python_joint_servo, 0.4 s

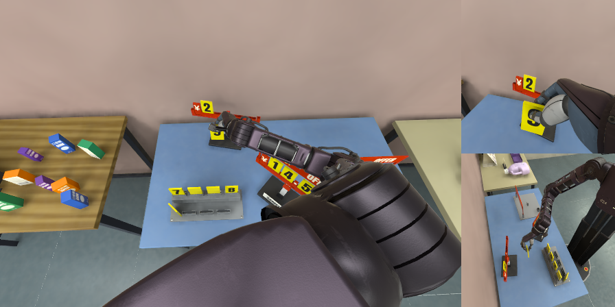R joints 9 42 -32 109 2 -56 96, 503 -202 278, 38 38 -84, 78 -62 7, 1, tips 12 33 104, 18 46 106, 4 47 106, -10 57 102, -23 58 92. Torso joints 918. Base. Camera 107 -36 853, 42 -24 -87, -50 -87 0
arm.servo_j([0.161, 0.730, -0.560, 1.903, 0.035, -0.980, 1.676])
arm.gripper.move(0.001)
arm.move_thumb(0.012, 0.033, 0.104)
arm.move_index(0.018, 0.046, 0.106)
arm.move_middle(0.004, 0.047, 0.106)
arm.move_ring(-0.010, 0.057, 0.102)
arm.move_little(-0.023, 0.058, 0.092)
torso.move(0.918)
base.move(0.000, 0.000, 0.000)

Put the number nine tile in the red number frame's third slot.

arm.servo_j([0.273, 0.841, -0.542, 1.645, 0.294, -0.756, 1.539])
arm.gripper.move(0.000)
arm.move_thumb(0.012, 0.045, 0.099)
arm.move_index(0.018, 0.040, 0.103)
arm.move_middle(0.004, 0.043, 0.104)
arm.move_ring(-0.010, 0.056, 0.102)
